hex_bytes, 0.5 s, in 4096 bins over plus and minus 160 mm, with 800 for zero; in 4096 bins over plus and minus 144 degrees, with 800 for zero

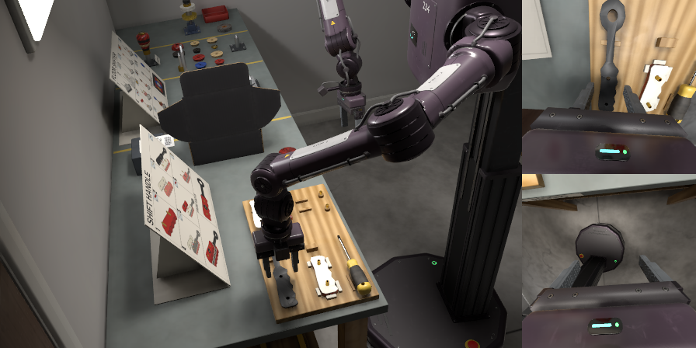R 193 918 1353, 2 98 -17, -25 17 95, 110. L -48 932 811, 0 100 0, 98 0 19, 54. Base. Camera 1851, -6 62 78, 99 10 0

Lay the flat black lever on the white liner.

80080080080080080000080681097580080080081F800800800
